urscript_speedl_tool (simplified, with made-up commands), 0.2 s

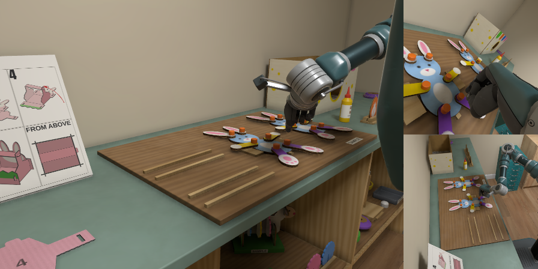R 240 238 826, 1 95 32, 27 -31 91, 0, tips 23 46 82, 17 51 125, 6 43 79, -10 40 70, -24 38 64. Base. Camera 312, 0 30 95, 100 -1 0

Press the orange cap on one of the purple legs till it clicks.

speedl(in_tool([-0.001, -0.002, 0.009, 0.00, 0.00, 0.00]), a=5)
rq_move(255)
set_thumb([-0.003, -0.002, -0.007])
set_index([-0.001, -0.017, -0.003])
set_middle([-0.001, 0.002, -0.010])
set_ring([0.000, 0.001, -0.007])
set_little([0.005, 0.002, -0.018])
set_base([0.000, 0.000, 0.00])
